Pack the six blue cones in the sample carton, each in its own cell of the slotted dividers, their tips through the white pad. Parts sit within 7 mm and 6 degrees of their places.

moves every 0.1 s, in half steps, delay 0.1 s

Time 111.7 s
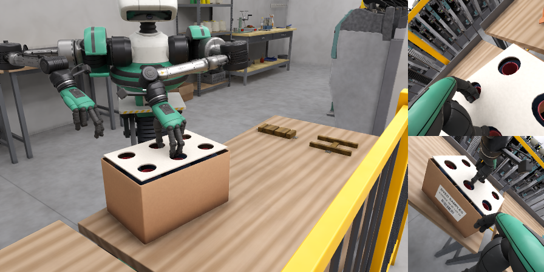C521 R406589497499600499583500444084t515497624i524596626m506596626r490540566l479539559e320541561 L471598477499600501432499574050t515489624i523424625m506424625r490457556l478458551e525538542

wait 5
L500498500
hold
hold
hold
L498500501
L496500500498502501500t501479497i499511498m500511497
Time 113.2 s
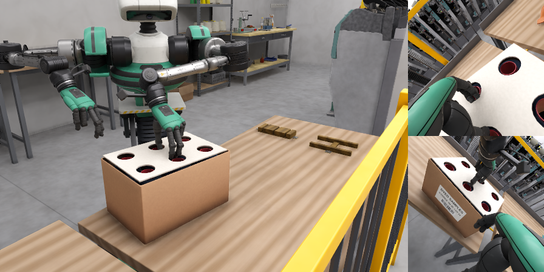C521 R406589497499600499583500444084t515497624i524596626m506596626r490540566l479539559e320541561 L470599477499600500433499574052t514490625i524424626m506423626r490457556l478458551e525539542

L500496500t500502500i500498500m500498500
L500494500t500505500i500492500m500492500r500501501l500501501
L501480502i500491500m500491500r500501502
L502464503t500502500r500502506l501502505e501478502
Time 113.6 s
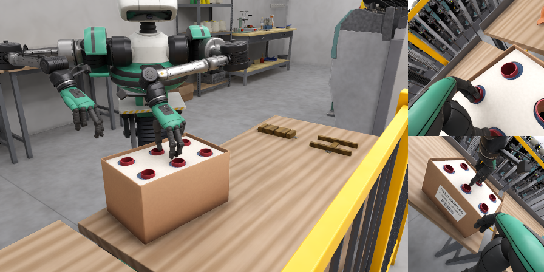C521 R406589497499600499583500444084t515497624i524596626m506596626r490540566l479539559e320541561 L470598477499600500433499574058t515493625i524420626m506420625r490457556l478458551e525538543

L507446508t500499500r500501504l501501503e505466504
L511436515r501503504l501501506
L519440528502500499500r500502503
L524448537r500501503l500501504
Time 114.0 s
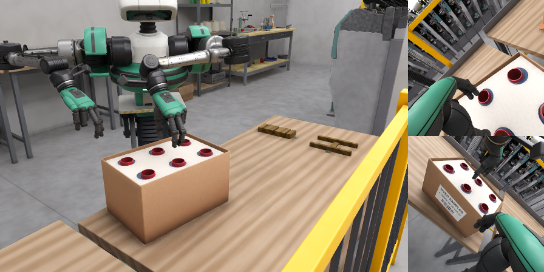C521 R406589497499600499583500444084t515497624i524596626m506596626r490540566l479539559e320541561 L472587478499600500433499574067t515494625i524413626m506413625r490460561l478460555e527533544

L522462534r500500502l500500502
L515476526r500500502l500500501
L508490514r500499502
hold
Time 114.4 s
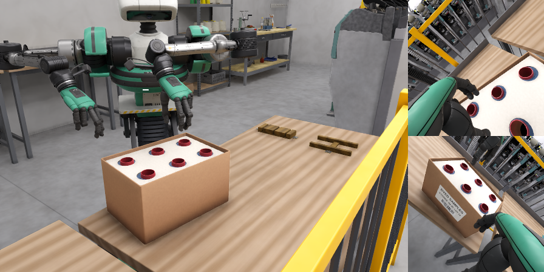C521 R406589497499600499583500444084t515497624i524596626m506596626r490540566l479539559e320541561 L476579485499600500433499574066t514494625i524413625m506413625r490461564l478461559e533529548

hold
hold
hold
hold
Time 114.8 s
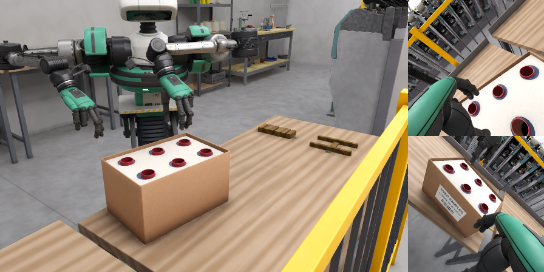C521 R406589497499600499583500444084t515497624i524596626m506596626r490540566l479539559e320541561 L476579486499600501433499574066t514494625i524413625m506413625r490460566l478461559e533529548

hold
L500498500
hold
hold
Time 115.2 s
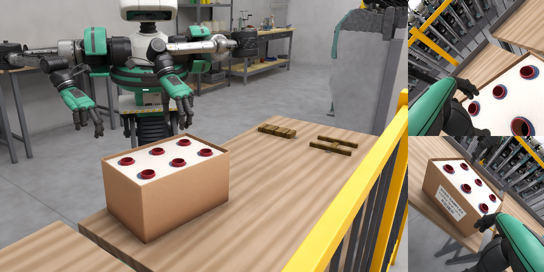C521 R406589497499600499583500444084t515497624i524596626m506596626r490540566l479539559e320541561 L476579486499600501433499574066t514494625i524413625m506413625r490460566l478461559e533529548

hold
hold
hold
hold
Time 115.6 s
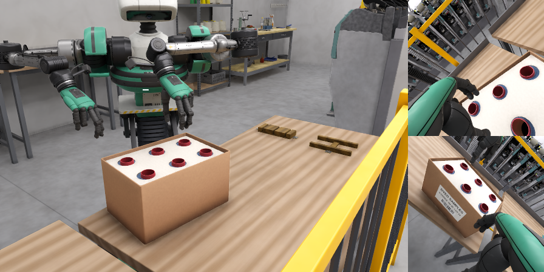C521 R406589497499600499583500444084t515497624i524596626m506596626r490540566l479539559e320541561 L476579486499600501433499574066t514494625i524413625m506413625r490460566l478461559e533529548

done
